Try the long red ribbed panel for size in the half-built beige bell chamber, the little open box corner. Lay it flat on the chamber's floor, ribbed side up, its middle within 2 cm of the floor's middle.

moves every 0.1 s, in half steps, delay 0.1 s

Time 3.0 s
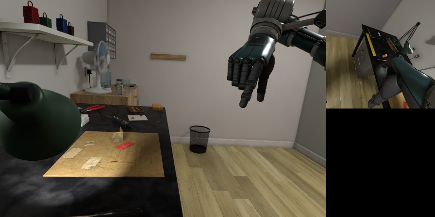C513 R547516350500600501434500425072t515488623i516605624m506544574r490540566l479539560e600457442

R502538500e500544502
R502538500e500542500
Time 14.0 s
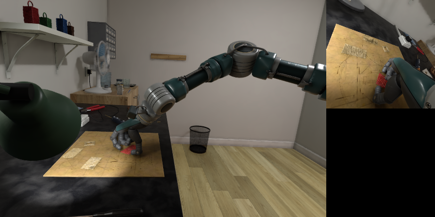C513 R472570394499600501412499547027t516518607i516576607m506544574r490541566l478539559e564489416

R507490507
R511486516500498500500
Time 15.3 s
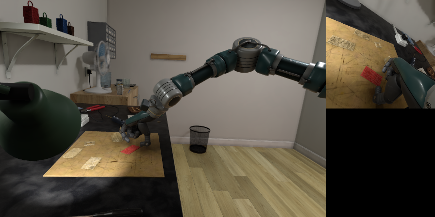C513 R477568405499600501410499544027t516518607i516576607m506544574r490541566l478539559e571485424

R505506503500502498500
R505506503
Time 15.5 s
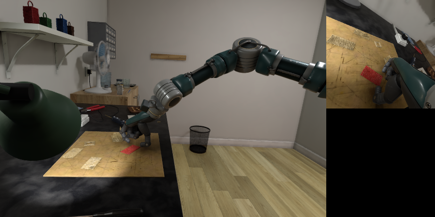C513 R477569406499600500410499544027t516518607i516576607m506544574r490541566l478539559e571485424

R504508501
R504508499
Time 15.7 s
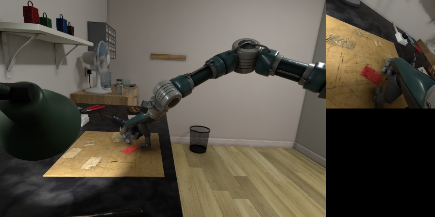C513 R478569406500600500411500545027t516518607i516576607m506544574r490541566l478539559e571486424

R502510500
R502510500
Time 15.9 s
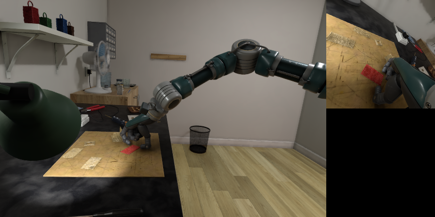C513 R478571406500600500411500545027t516518607i516576607m506544574r490541566l478539559e570487424

R504498499
R504498501
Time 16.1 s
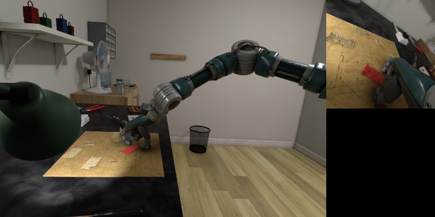C513 R478571406500600500411500545027t516518607i516576607m506544574r490541566l478539559e570487424

R502498502i500499501
hold
hold
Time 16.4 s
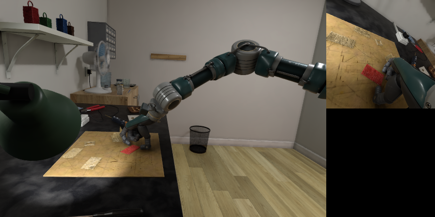C513 R477570406500600500411500545026t516518607i516575608m506544574r490541566l478539559e570487424

hold
Rt500501499i500499500
Rt501505499i501495500
hold
Ri501495500
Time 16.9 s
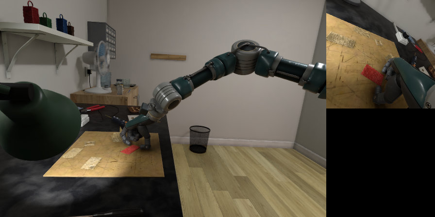C513 R477571406500600500411500545023t516520606i517573608m506544574r490541566l478539559e570487424

Rt500502500i500495500
Ri500495500
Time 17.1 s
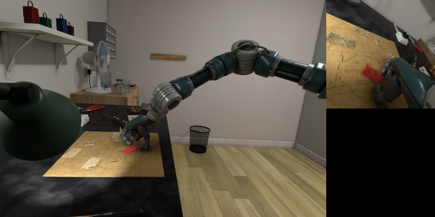C513 R477571406500600500411500545019t517523606i517570607m506544574r490541566l478539559e570487424

Rt500502500i500495500
Rt500501500i500499500
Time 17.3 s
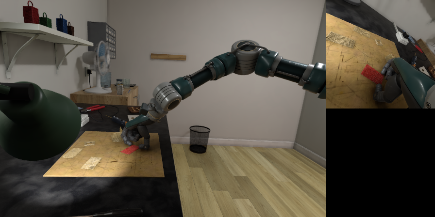C513 R478571406500600500411500545018t517522606i517568608m506544574r490541566l478539559e570487424

Rt500503499i500497499m500500497r500500497l501500498
Ri501497498
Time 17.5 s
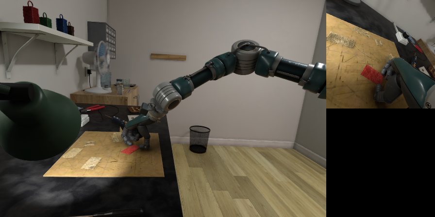C513 R478570406500600500411500545018t517523607i517568608m506544574r490541566l478539559e570487424

Rt500505498i501495498m500500497r500500497l501500497
Rm500500497r500500497
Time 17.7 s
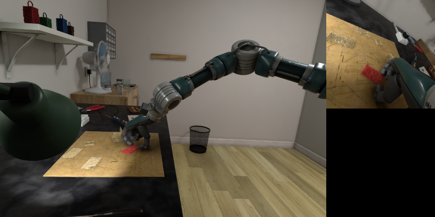C513 R478570406500600500411500545017t517523607i517568608m506544571r490541564l479539558e570487424

Rm500500497l500500498
Rm500500497r500500497l500500498
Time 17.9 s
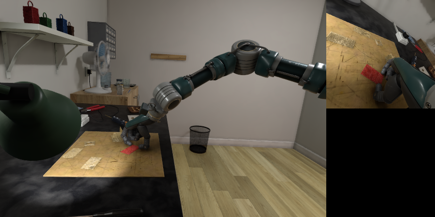C513 R478570406500600500411500545017t517524607i517569608m506544570r490541562l479539556e570487424

R504496499500500502500
R504490499m500500497r500501497l501501498
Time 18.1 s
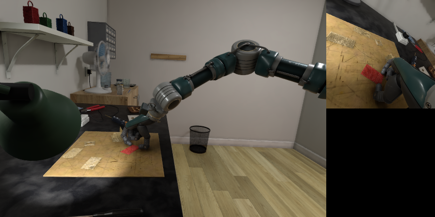C513 R478570406500600500411500545017t517524607i517569608m506544568r490540561l479539555e571487424

R502482500502496502500
R502474502506492501500
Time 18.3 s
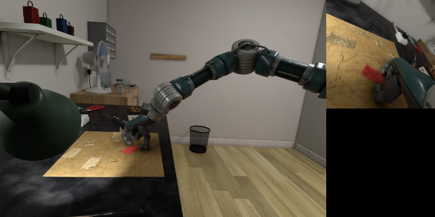C513 R478569406499600501410499544017t517524607i517569608m506544566r490541559l479540554e571486424

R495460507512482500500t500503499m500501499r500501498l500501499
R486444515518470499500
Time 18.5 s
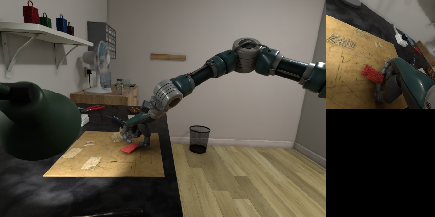C513 R477567406499600504409498541017t517524607i517569608m506544565r490541559l479540553e572483424

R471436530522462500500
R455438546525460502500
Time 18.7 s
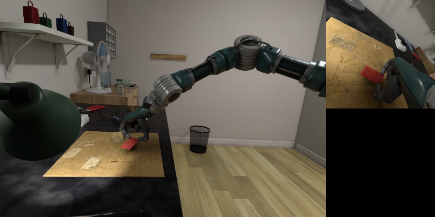C513 R475561408499599511404496529018t517524607i517568608m506545565r490542558l479541552e572482424

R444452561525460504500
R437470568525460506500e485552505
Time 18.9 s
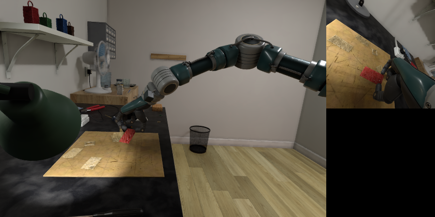C513 R469554414496598519401493515018t517524607i517568608m506545565r490542557l479541552e572484425

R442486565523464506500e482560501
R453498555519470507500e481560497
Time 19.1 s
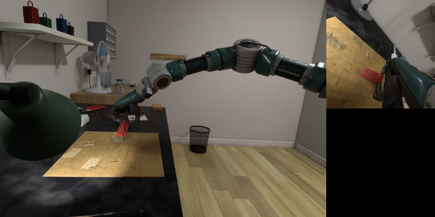C513 R462552422491596527400491500018t517524607i517568608m506545565r490542557l479541552e570490425

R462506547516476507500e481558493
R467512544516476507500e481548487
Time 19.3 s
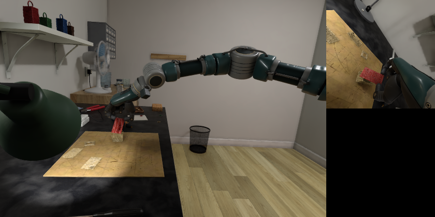C513 R457552427487594532401490489018t517524607i517568608m506545565r490542557l479541552e568495424

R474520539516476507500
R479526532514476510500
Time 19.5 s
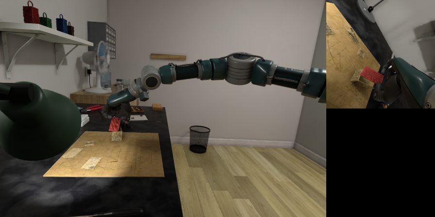C513 R452553432482592535403488480018t517524607i517568608m506545565r490542557l479541552e566499423

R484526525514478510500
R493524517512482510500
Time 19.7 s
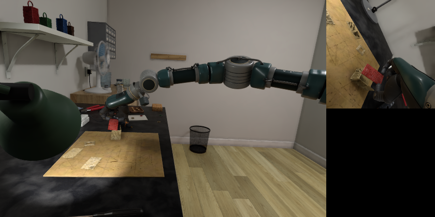C513 R449557435476589538405487471018t517524607i517568608m506545565r490542557l479541552e565502421

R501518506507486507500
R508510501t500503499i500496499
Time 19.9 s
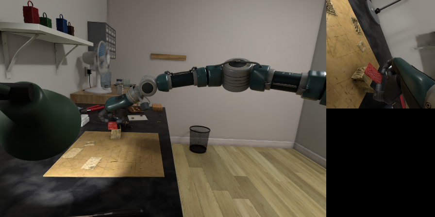C513 R448559436471587540407485465013t517526606i518564606m506545565r490542557l479541552e565504421

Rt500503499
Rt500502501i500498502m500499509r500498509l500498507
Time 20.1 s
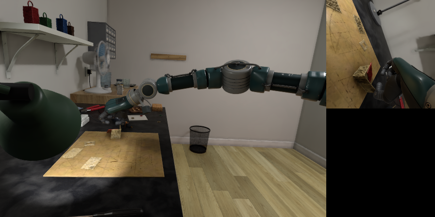C513 R448560437470587540408485463011t517527606i518562606m506545565r490542557l479541552e565504421

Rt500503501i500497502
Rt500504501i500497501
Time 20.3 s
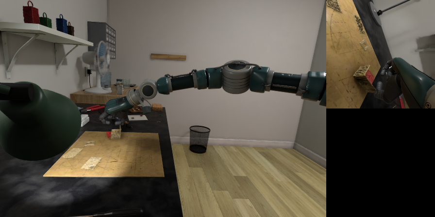C513 R448560436470587540408485463008t517529606i518561607m506544569r490540562l479540556e565504421

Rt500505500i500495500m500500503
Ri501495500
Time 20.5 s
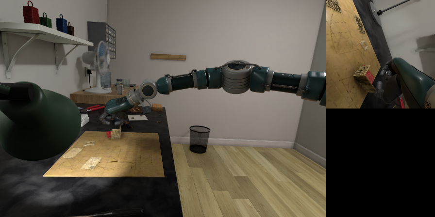C513 R448560436470587540408485463005t517531606i518559608m506543573r490540566l478539559e565504421

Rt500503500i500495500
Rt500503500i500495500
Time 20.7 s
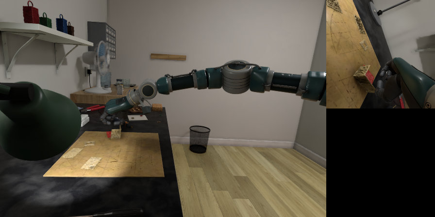C513 R448560436470587540408485463001t517534606i519556608m506543574r490540566l478539559e565504421

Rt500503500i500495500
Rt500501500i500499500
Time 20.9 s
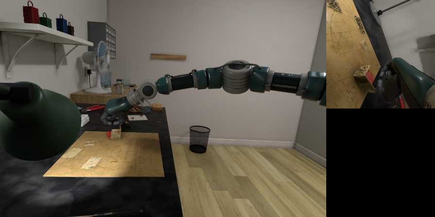C513 R448560436470587540408485463000t517535606i519554608m506543574r490540566l478539559e565504421

R510492498t500494500i499511499
R510486498502502500500t500488500i498517499
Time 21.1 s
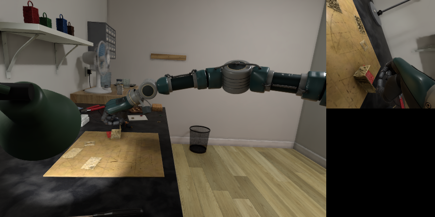C513 R448560436470587540408485463000t517536606i519553608m506543574r490540566l478539559e565504422

R511484496504504497500t499484500i498520500
R513484492505504495500t498485503i497518503
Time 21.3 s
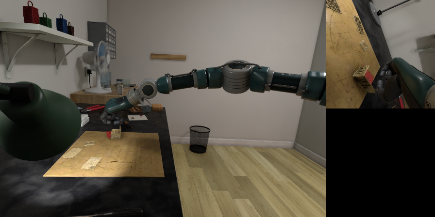C513 R448559437471587541408486464010t517529606i518565608m506543574r490540566l478539559e565503421

R512488490509506492500t497484510i498515509
R514494489510508490500t497488509i499509508
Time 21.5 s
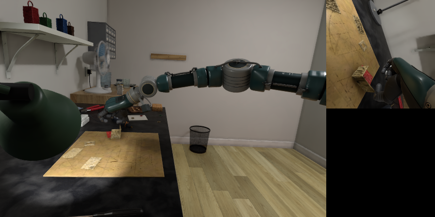C513 R448558436473586543407488465026t516519608i516576610m506543574r490540566l478539559e564501420

R514496489512510490500i499507506
R517498491510510490500t500496502
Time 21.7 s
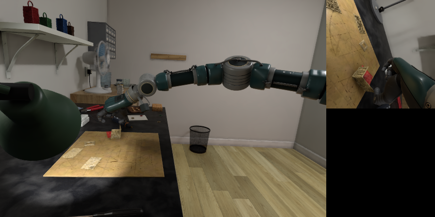C513 R449558435478585547406493468037t514511615i515583616m506543574r490540566l478539559e563499418

R515500491510508490500i500502501
R513502492509506492500t501499501
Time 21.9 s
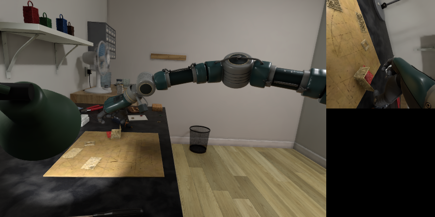C513 R450558434483584551404498471040t514509616i515585617m506543574r490540566l478539559e562497415

hold
R509498496502502500500
